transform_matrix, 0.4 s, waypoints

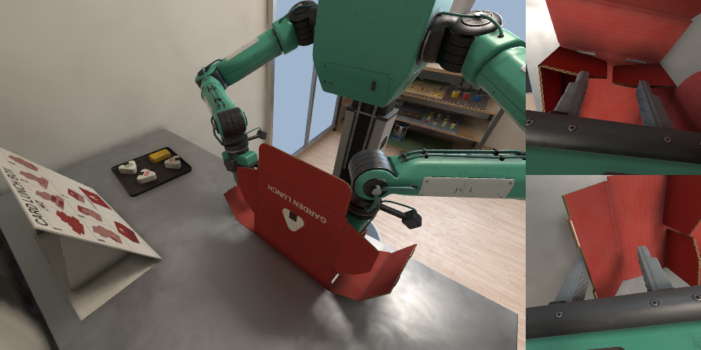R 543 -84 61, 1 27 -96, 1 96 27, 57. L 548 252 85, 1 1 -100, 100 -1 1, 58. Base. Camera 940 351 570, -58 -54 -62, -68 73 0
right matrix: -1.000 0.007 0.006 0.543 0.008 0.963 0.269 -0.084 -0.004 0.269 -0.963 0.061; gripper: 0.057
left matrix: 0.011 1.000 0.008 0.548 1.000 -0.011 0.008 0.252 0.009 0.008 -1.000 0.085; gripper: 0.058
base: 0.000 0.000 0.000

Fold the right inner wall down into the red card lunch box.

right matrix: -1.000 0.006 0.002 0.544 0.006 1.000 0.018 -0.066 -0.002 0.018 -1.000 0.042; gripper: 0.021
left matrix: 0.013 1.000 -0.002 0.547 1.000 -0.013 0.006 0.253 0.006 -0.002 -1.000 0.079
